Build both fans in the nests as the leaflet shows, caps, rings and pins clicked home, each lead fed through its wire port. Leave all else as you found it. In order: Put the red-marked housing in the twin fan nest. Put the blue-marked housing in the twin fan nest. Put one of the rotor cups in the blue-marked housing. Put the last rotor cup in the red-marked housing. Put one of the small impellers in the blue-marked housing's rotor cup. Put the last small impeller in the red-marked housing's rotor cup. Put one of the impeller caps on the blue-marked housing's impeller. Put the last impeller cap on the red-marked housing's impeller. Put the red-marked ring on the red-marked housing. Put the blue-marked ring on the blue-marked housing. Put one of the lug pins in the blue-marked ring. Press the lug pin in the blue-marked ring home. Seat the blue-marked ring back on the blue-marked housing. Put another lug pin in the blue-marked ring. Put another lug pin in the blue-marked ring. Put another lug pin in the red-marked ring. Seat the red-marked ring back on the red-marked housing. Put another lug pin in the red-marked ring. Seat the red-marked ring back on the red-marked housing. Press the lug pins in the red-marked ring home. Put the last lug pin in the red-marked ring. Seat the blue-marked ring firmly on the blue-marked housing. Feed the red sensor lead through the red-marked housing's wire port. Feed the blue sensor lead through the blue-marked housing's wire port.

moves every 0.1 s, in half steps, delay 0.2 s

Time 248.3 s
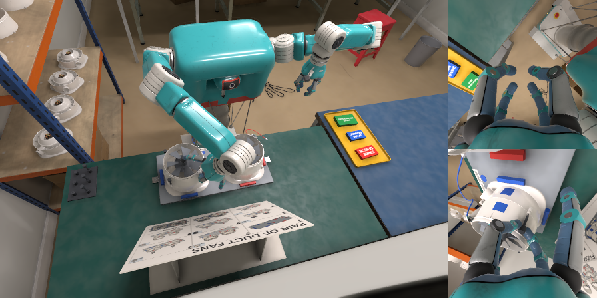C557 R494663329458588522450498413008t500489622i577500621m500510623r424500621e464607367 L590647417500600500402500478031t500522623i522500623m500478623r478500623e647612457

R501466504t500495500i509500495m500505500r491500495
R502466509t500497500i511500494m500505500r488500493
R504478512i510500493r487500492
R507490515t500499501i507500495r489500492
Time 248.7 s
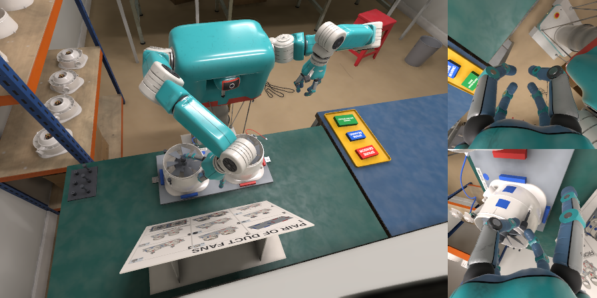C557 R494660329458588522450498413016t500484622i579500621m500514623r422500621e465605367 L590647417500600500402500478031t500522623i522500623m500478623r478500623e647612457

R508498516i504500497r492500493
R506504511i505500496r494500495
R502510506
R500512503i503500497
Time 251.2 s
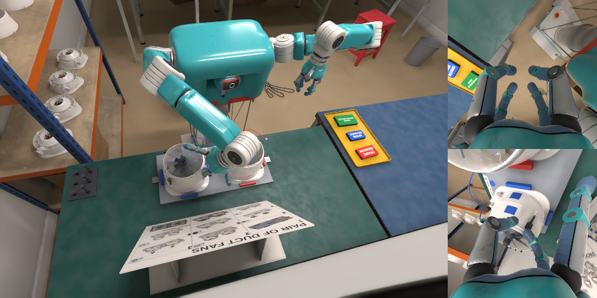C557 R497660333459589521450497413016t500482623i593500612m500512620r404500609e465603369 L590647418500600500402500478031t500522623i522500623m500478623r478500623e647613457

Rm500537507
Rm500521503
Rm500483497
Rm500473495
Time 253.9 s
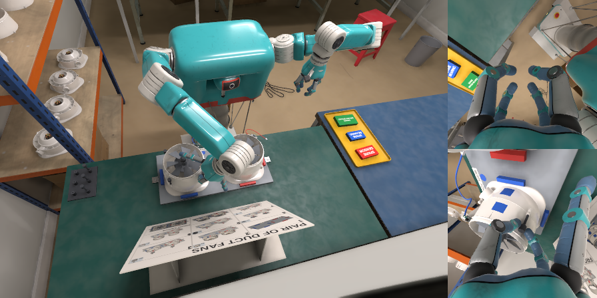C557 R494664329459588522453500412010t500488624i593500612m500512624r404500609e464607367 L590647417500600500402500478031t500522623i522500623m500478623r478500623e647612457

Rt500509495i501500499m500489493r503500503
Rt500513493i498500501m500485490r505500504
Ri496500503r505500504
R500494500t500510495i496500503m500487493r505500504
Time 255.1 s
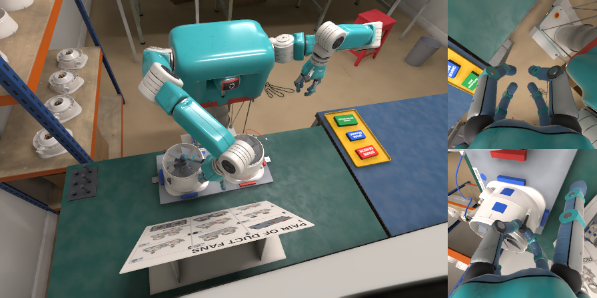C557 R494664329459588522453500412008t500490624i587500616m500511623r415500618e464606367 L590647417500600500402500478031t500522623i522500623m500478623r478500623e647612457

Ri499500501r496500497
Ri497500502
Rt500503499i498500501m500496498r499500499
R500496500t500501500i499500500m500499500r501500501
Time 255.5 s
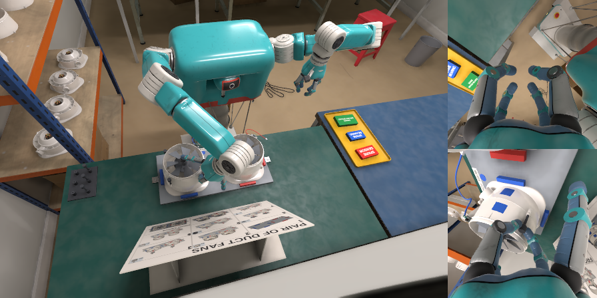C557 R494664329459588522453500412007t500490624i586500616m500511623r414500617e464607367 L590647417500600500402500478031t500522623i522500623m500478623r478500623e647612457

R500494500t500499500i502500499m500501500r503500502
R500492500t500498500m500503500r502500502
R504480499t500496499m500504499r501500501
R510462497t500493499i502500498m500507500r497500498
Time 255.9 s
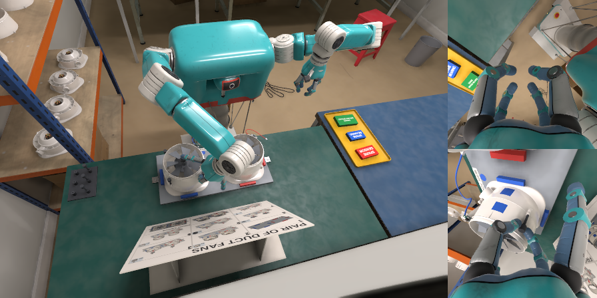C557 R494664329459588522453500412010t500489624i585500617m500512624r414500617e464607367 L590647417500600500402500478031t500522623i522500623m500478623r478500623e647613457

R505452496i503500497m500506500r493500495
R490456498498502501500i504500497r495500496
R462462500494508499500t500499500i506500496
R428468507490516498500i511500491r495500496
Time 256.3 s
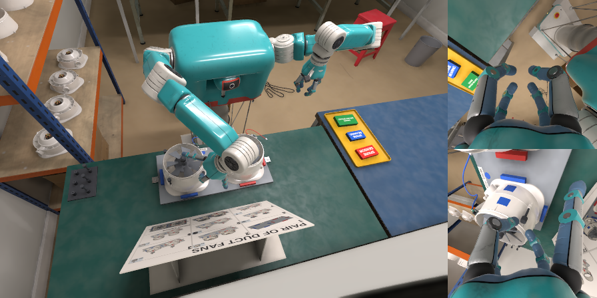C557 R495657328459588522453500412021t500482623i586500617m500517623r413500616e466606368 L590648417500600500402500478031t500522623i522500623m500478623r478500623e647612457

R405474510485528497500i507500494r494500495e396442515
R396482512478544495500e387444525
R399488513474554493500i502500498e386454531
R409494512474558493500e394470532
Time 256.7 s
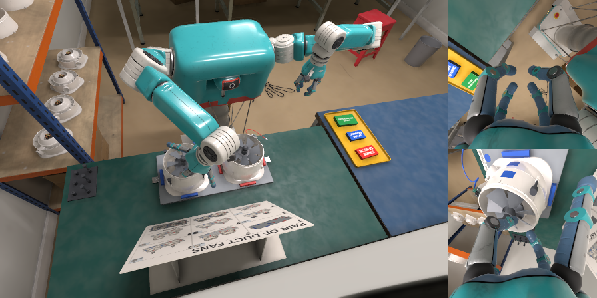C557 R481651329462590520442494419024t500481623i594500610m500519623r407500611e451596370 L590647417500600500402500478031t500522623i522500623m500478623r478500623e647612457

R418498510475562492500e392492526
R424500511477562491500e387512523
R425502509478564489500e393520528
R425502509480564488500e400526533
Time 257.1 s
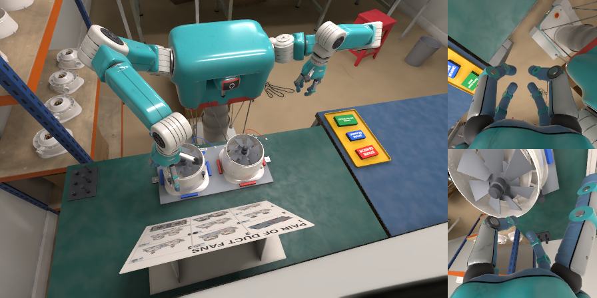C557 R461650331476596515413485454025t500481623i596500609m500519623r405500610e426590377 L590647417500600500402500478031t500522623i522500623m500478623r478500623e647612457

R425502509484564487500e405528539
R425504509487564487500e411536539
R425506509489566486500
R425508509492566484500
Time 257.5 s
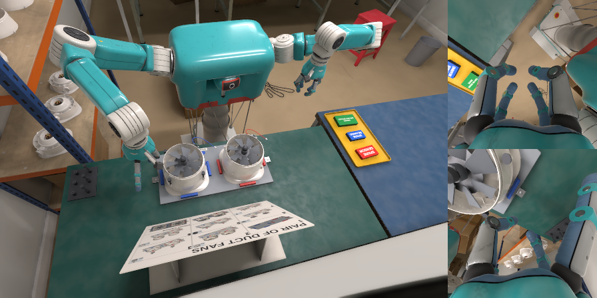C557 R445652333491599509400491502025t500481623i596500609m500519623r405500610e404595384 L590647417500600500402500478031t500522623i522500623m500478623r478500623e647612457

R425510509495566484500
R425512509496566483500
R425512509499564483500
R425514509502564480500
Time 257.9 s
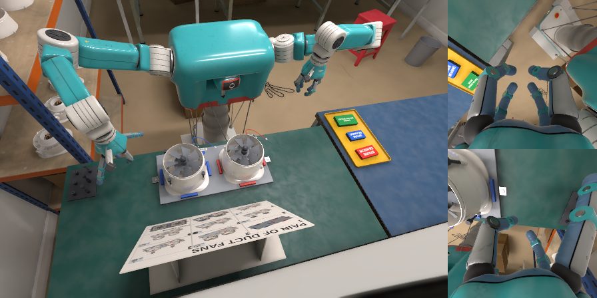C557 R429654335507600503414504551025t500481623i596500609m500519623r405500610e386604395 L590647417500600500402500478031t500522623i522500623m500478623r478500623e647612457

R427516508504564479500
R427518508506564479500
R428518510508564478500
R428520510509562477500
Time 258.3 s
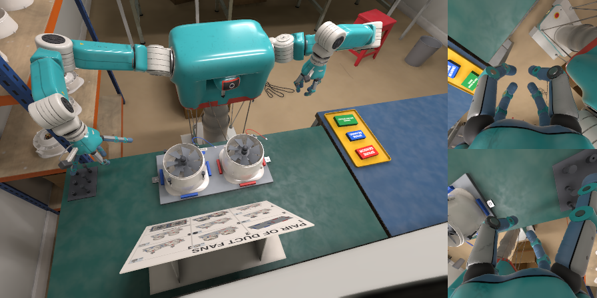C557 R413658337522598496450514586025t500481623i596500609m500519623r405500610e375615406 L590647417500600500402500478031t500522623i522500623m500478623r478500623e647612457

R429526508514560476500
R432528509515558475500
R445528509515550477500
R463526505512538483500
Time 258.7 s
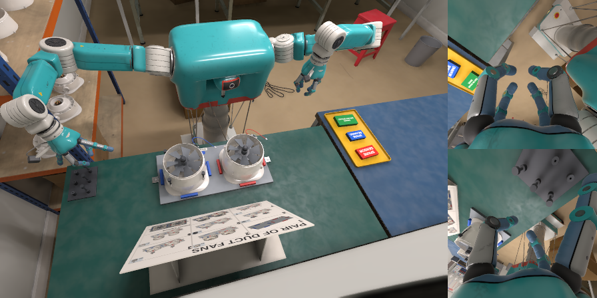C557 R397664339536593490498511599025t500481623i596500609m500519623r405500610e369623415 L590647417500600500402500478031t500522623i522500623m500478623r478500623e647612457

R481516502508522491500
R491506502
R498500501500502500500
hold
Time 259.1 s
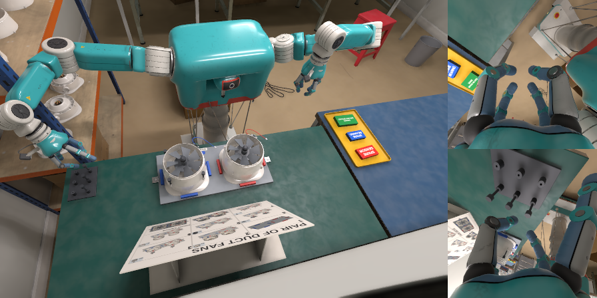C557 R389669340545588486528501596025t500481623i596500609m500519623r405500610e368626419 L590647417500600500402500478031t500522623i522500623m500478623r478500623e647612457

hold
hold
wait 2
R500512500
R500526500
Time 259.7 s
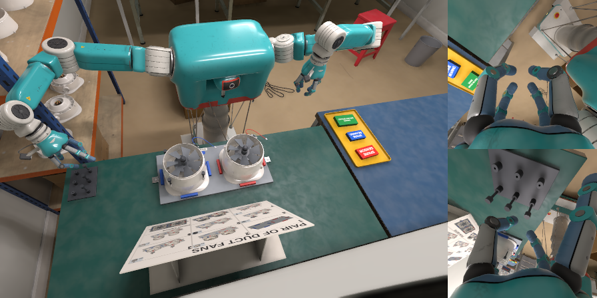C557 R388670340545588486530500596025t500481623i596500609m500519623r405500610e368626420 L590647417500600500402500478031t500522623i522500623m500478623r478500623e647612457

R500532500
R501528502
R501516502e502490499
Re502490499
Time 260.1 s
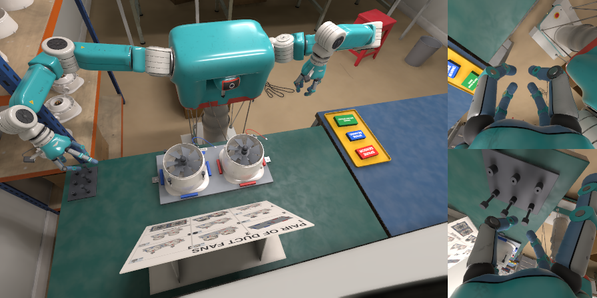C557 R388675340545588486529500596025t500481623i596500609m500519623r405500610e368626419 L590647417500600500402500478031t500522623i522500623m500478623r478500623e647612457

hold
hold
hold
hold
hold
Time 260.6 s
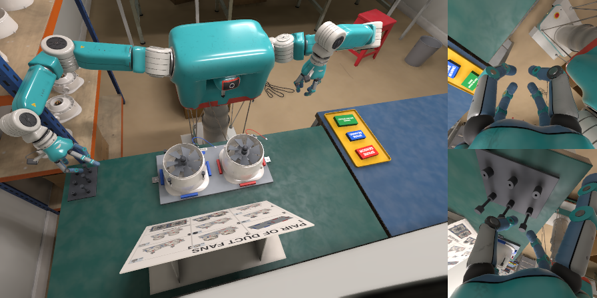C557 R389677340545588486529500596025t500481623i596500609m500519623r405500610e368625419 L590647417500600500402500478031t500522623i522500623m500478623r478500623e647612457

Rt500506500m500494500
hold
Rt500506500m500494500
Rt500506500m500494500
Rt500506500m500494500
Rt500506500m500494500
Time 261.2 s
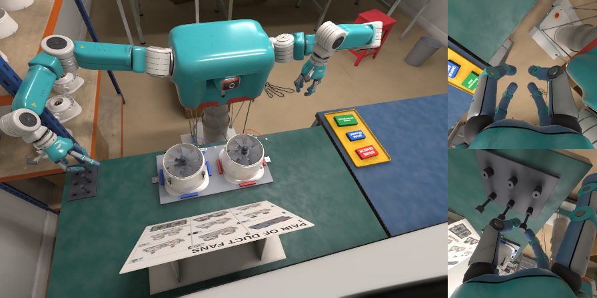C557 R389677340545588486529500596013t500487623i596500609m500513624r405500610e368625419 L590647417500600500402500478031t500522623i522500623m500478623r478500623e647612457

Rt500503498m500494497
Rt500506495i497500503m500488492r501500500
Rt500510493i495500504m500483489r504500503
Rt500511493i495500504r506500505
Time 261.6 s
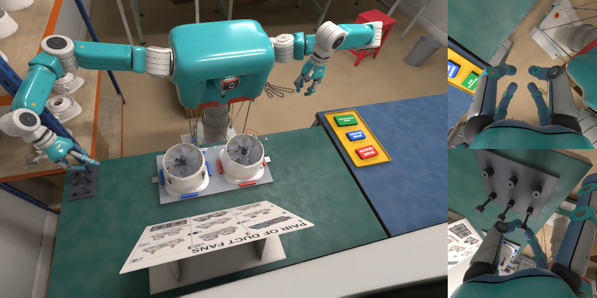C557 R389677340545588486529500596008t500490624i596500609m500511625r405500610e368625419 L590647417500600500402500478031t500522623i522500623m500478623r478500623e647612457

R498490501i495500504m500486492r505500504
R498478501i495500504r503500502
R498466501i495500504r503500502
R498456501i494500504
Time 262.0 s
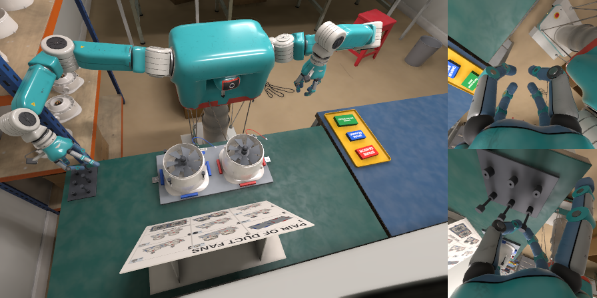C557 R388676340545588486529500596007t500490623i591500613m500510623r412500615e368625419 L590647417500600500402500478031t500522623i522500623m500478623r478500623e647612457

R500448500i494500504r503500502
R501442502
R513442507i496500502r503500502
R534452519
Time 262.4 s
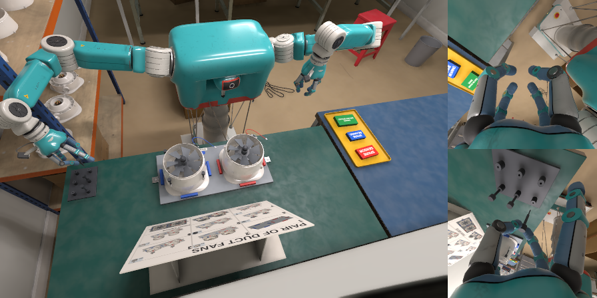C557 R388668340545588486530500596007t500490623i585500617m500510623r415500617e368624419 L590647417500600500402500478031t500522623i522500623m500478623r478500623e647612457

R558460530e494516515
R580466538i497500502
R594472542500502500500
R598476541500504500500
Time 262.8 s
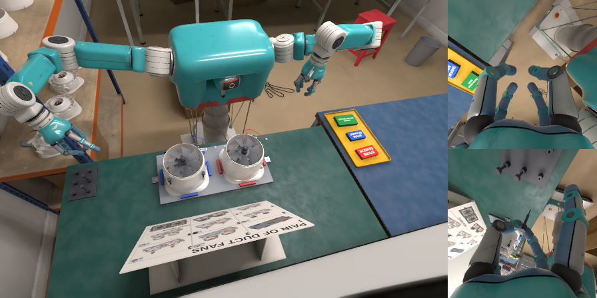C557 R398656344545588486530500596007t500490623i581500620m500510623r417500619e368625421 L590648417500600500402500478031t500522623i522500623m500478623r478500623e647612457

R598480538502506499500i499500500
R602484536502506499500
R603484535502506499500e506488479
R603486532502506499500i499500500e509486470
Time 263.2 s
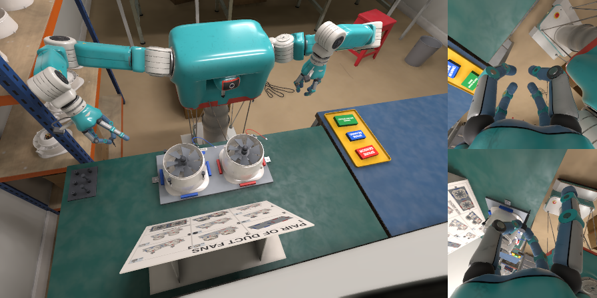C557 R420652352544589484533500594007t500490623i578500621m500510623r418500619e367626424 L590647417500600500402500478031t500522623i522500623m500478623r478500623e647612457

R604488529499506498500i498500501
R605490528499506498500
R606490525502506499500
R603492522502506499500
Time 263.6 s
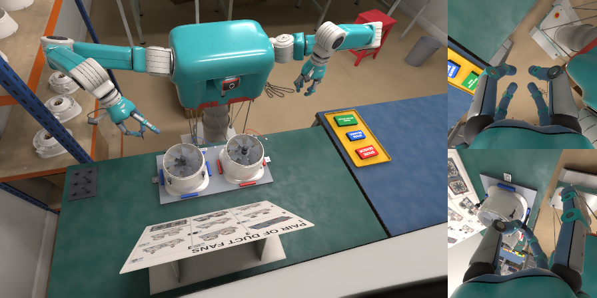C557 R444649359543589482538501593007t500490623i577500621m500510623r418500619e369622417 L590647417500600500402500478031t500522623i522500623m500478623r478500623e647613457

R605494521502506499500
R606496519502506499500e558442432
R607498514499508498500e569438433
R605500512499508498500e582440436
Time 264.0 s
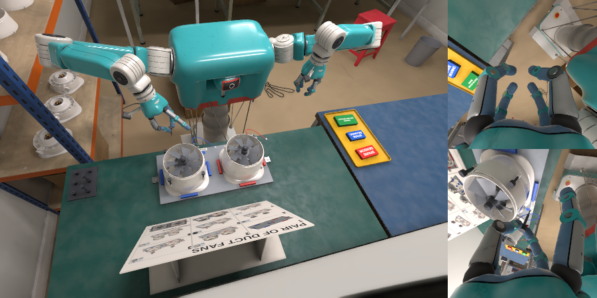C557 R467648363542589481542500591007t500490623i576500622m500510623r418500619e377611404 L590647417500600500402500478031t500522623i522500623m500478623r478500623e647613457

R606506509500506497500
R608510505502506499500
R604516501500506500500
R597524496499506498500e604470457
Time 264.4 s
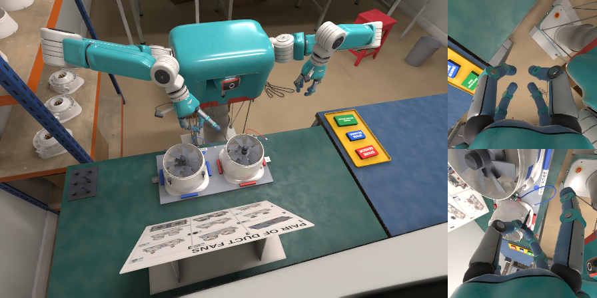C557 R491649365541589478547500588007t500490623i576500622m500510623r418500619e395598389 L590648417500600500402500478031t500522623i522500623m500478623r478500623e647612457

R577530494500506497500
R549530494
R523520497499502498500
R507508499
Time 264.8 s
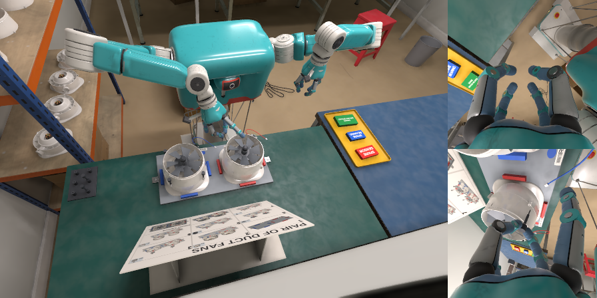C557 R511656363540589477551500586007t500490623i576500622m500510623r418500619e417592378 L590648417500600500402500478031t500522623i522500623m500478623r478500623e647612457

hold
hold
hold
hold
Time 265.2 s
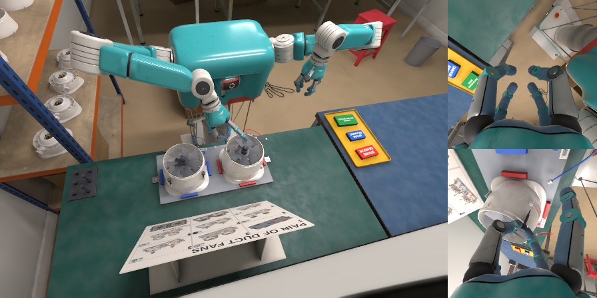C557 R512658362540588476551500586007t500490623i576500622m500510623r418500619e421592377 L590647417500600500402500478031t500522623i522500623m500478623r478500623e647612457

R486498499500500497500
R476498496
R485500497
R500504500
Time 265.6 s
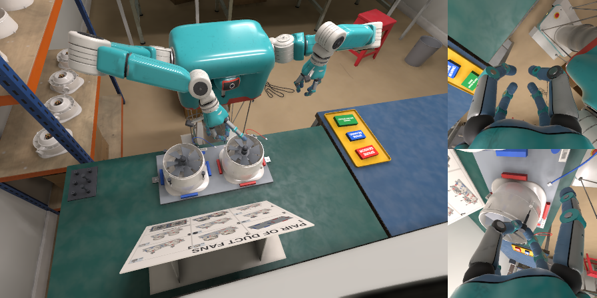C557 R511658362541588476551499586007t500490623i576500622m500510623r418500619e419592377 L590648417500600500402500478031t500522623i522500623m500478623r478500623e647612457

R508506501
R508506501
R510508502
R510508502
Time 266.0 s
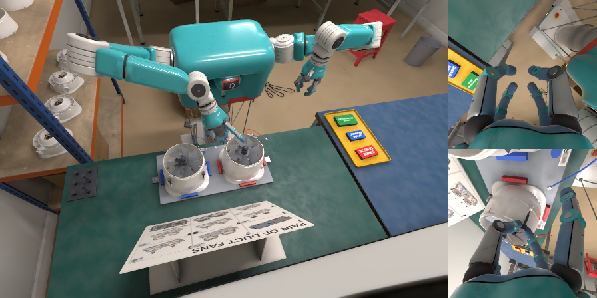C557 R510659362541588476551499586007t500490623i576500622m500510623r418500619e418593377 L590647417500600500402500478031t500522623i522500623m500478623r478500623e647612457

R504506502
R498502501
hold
R498498501
